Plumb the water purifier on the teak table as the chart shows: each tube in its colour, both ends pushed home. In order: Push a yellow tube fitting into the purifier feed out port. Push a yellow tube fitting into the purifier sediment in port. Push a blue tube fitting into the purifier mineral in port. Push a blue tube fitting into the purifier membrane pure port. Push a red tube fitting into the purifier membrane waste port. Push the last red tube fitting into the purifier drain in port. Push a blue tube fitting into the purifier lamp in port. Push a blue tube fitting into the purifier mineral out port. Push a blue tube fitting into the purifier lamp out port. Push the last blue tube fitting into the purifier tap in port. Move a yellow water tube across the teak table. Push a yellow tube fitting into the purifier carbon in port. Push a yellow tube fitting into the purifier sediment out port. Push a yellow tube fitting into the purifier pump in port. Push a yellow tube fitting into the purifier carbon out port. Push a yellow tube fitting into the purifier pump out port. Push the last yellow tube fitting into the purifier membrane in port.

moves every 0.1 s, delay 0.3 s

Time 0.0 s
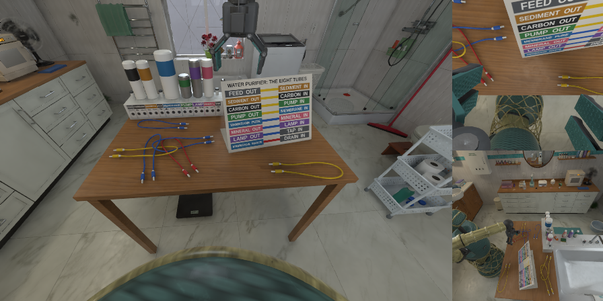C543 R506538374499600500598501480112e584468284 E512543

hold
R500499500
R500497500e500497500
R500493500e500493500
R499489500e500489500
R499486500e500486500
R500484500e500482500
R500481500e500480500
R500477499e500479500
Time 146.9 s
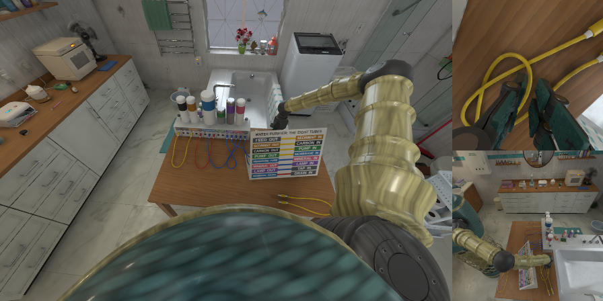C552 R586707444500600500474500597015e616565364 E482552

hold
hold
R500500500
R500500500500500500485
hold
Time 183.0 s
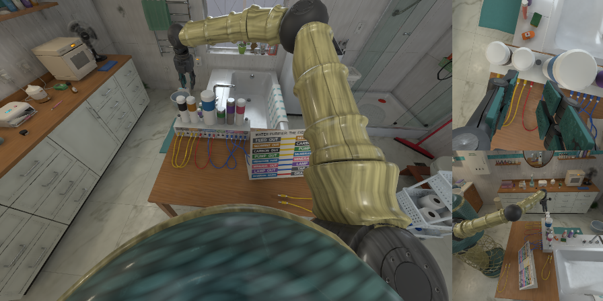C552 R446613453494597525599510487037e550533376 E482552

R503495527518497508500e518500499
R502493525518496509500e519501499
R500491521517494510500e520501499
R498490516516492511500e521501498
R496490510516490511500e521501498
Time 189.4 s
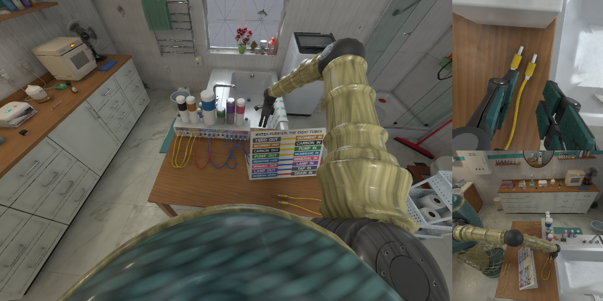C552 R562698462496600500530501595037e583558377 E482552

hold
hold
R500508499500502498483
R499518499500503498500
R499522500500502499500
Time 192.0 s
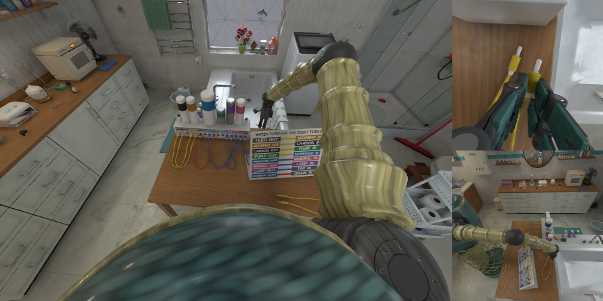C552 R562693461498600502532499595012e581551376 E482552

R499445492
R499445492
R498445492
R498444492
R499445491
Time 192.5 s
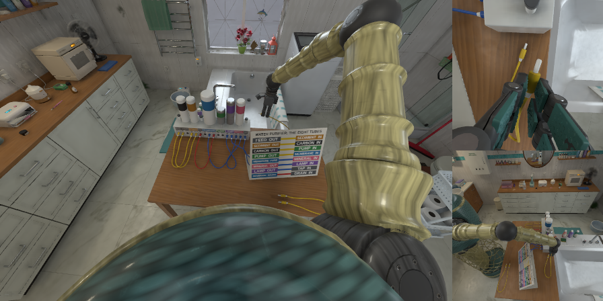C552 R562663457498600501532499595012e587528368 E482552

R498445491
R498445492e507470479
R496445493e506472480
R494444494e503472480
R491445494e500474481
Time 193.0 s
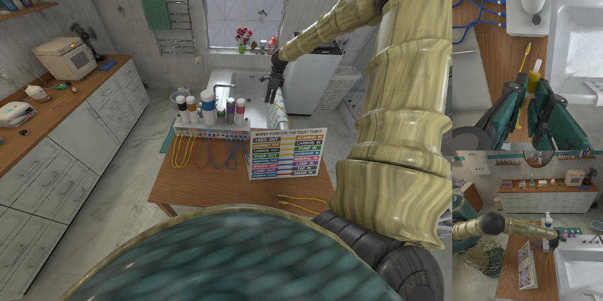C552 R561634453498600501532499595012e591509357 E482552

R488447494
R485446494
R484446495
R483446496
R482448495
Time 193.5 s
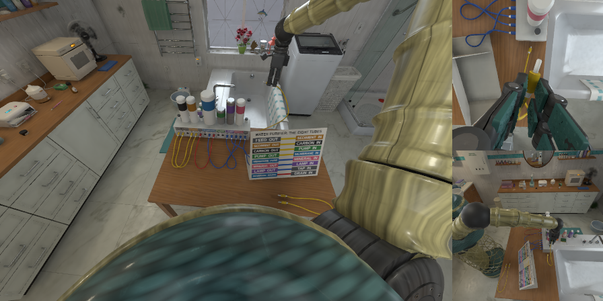C552 R556605449498600501532499595012e591494346 E482552

R481448494500501500500
R479450491e491482485
R475453487e491483486
R469459482
R464466478
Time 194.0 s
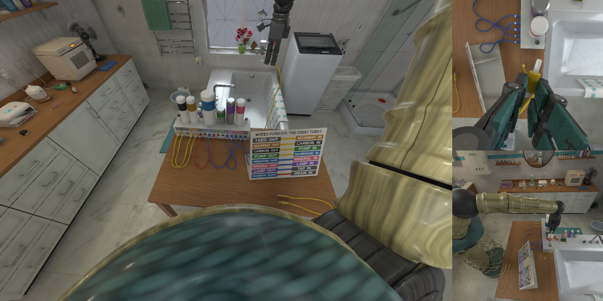C552 R547576446498600501533499594012e586483337 E482552

R458474475499503500500
R455481475499506500500
R452489477499510500500
R450495479500514500500
R450500480500516500500
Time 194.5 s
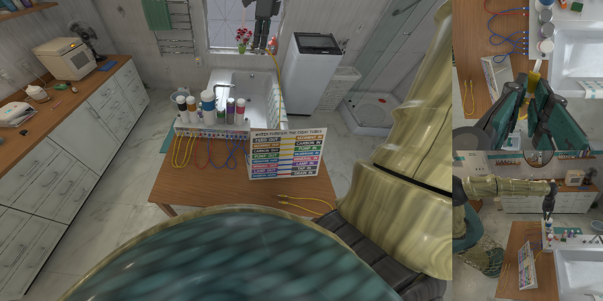C552 R527560434499600501537500593012e576472328 E482552

R450503480499517500500e463491493
R452506477499518500500e464492492
R455508475499519500500
R458508471500519500500
R460509467500518500500
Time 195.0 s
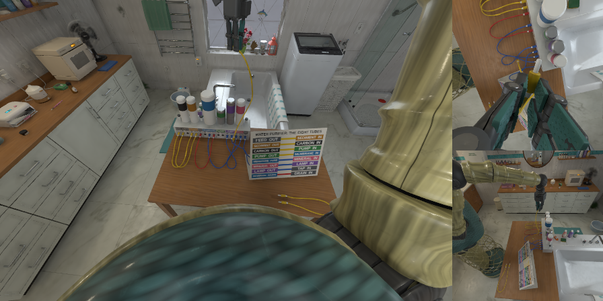C552 R500560422500600500563500577012e556465322 E482552

R462510463499518500500
R464511463499518500500
R464512463499519500500
R464512463499519500500
R463512463499518500500
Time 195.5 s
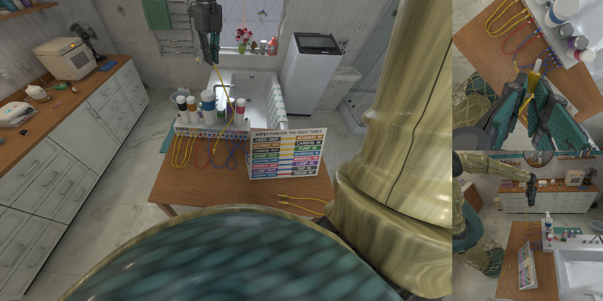C552 R479566404500600499586500550012e536460311 E482552

R464511463499518500500
R465513463499519500500
R465516464499519500500e471500480
R470525472499517500500e482504496
R479537483499515501500e487508511
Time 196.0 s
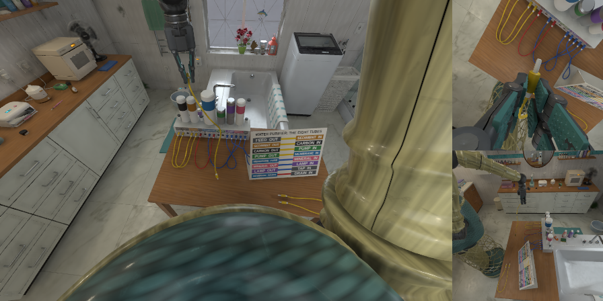C552 R459573384501600498599500516012e516457296 E482552

R493547498499510501500e497512528
R505549512500505501500e501515536
R512549519
R514548521
R514547521
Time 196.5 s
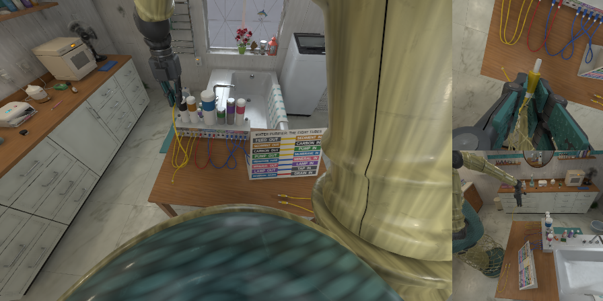C552 R451594377500600497600499493012e509463303 E482552

R516547522
R516547523
R517548524
R516548523
R516548522
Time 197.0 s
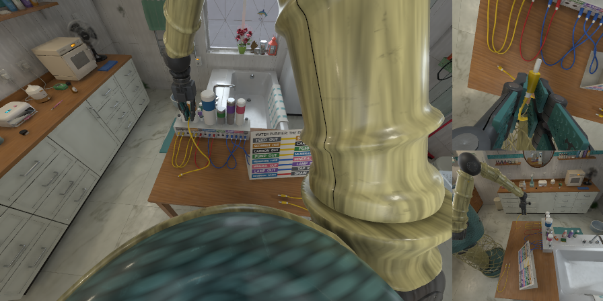C552 R459620389500600497600500492012e506475323 E482552

R515547522
R516547523
R516547523
R516547523
R515548522
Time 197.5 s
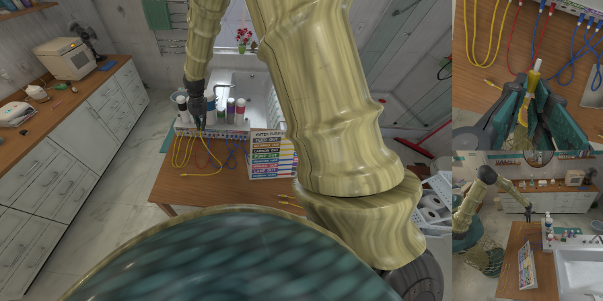C552 R467646401500600496600500492012e504492342 E482552

R516548522
R516548522
R516547523
R516547523
R514546522e510544524
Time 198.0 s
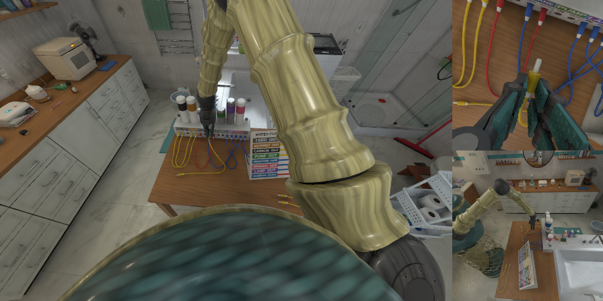C552 R475672413500600496600500492012e505513358 E482552

R511544521e509543521
R509541520e505541517
R506534517
R503525513
R502514508
